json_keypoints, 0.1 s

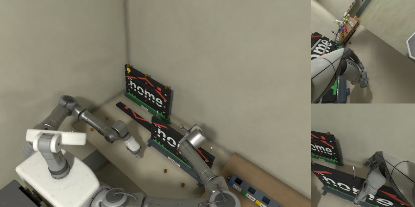R 664 -241 282, 7 48 -87, 99 -14 1, 74, tips 9 -10 133, 16 112 134, 7 47 80, -11 44 71. L 521 19 33, 20 -3 -98, 13 99 0, 5, tips 17 -36 123, 18 -67 124, 7 -48 73, -11 -45 64. Base. Camera -131 -519 1270, 62 39 -68, 56 -83 4
{"right": {"points": [655.1, -299.7, 386.8, 617.4, -235.2, 281.9, 710.1, -247.8, 282.6], "thumb": [8.7, -10.1, 133.0], "index": [16.3, 112.0, 134.3], "middle": [6.6, 47.2, 80.4], "ring": [-10.9, 43.5, 71.5]}, "left": {"points": [496.9, 22.1, 150.6, 523.1, 31.2, 33.2, 519.8, 6.9, 33.2], "thumb": [17.3, -36.3, 122.9], "index": [18.3, -66.6, 123.8], "middle": [6.7, -47.5, 72.8], "ring": [-11.0, -45.2, 64.5]}, "base": [0.0, 0.0, 0.000]}

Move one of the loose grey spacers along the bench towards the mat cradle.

{"right": {"points": [655.1, -299.8, 386.8, 617.2, -235.3, 281.9, 710.2, -247.9, 282.5], "thumb": [8.7, -9.3, 133.2], "index": [16.2, 112.0, 134.5], "middle": [7.0, 47.1, 80.1], "ring": [-10.9, 43.2, 70.8]}, "left": {"points": [496.7, 22.0, 143.8, 522.6, 28.9, 26.4, 519.9, 9.1, 26.4], "thumb": [17.4, -39.5, 122.1], "index": [18.7, -63.4, 122.6], "middle": [6.7, -47.6, 72.5], "ring": [-10.9, -45.1, 64.3]}, "base": [0.0, 0.1, 0.000]}
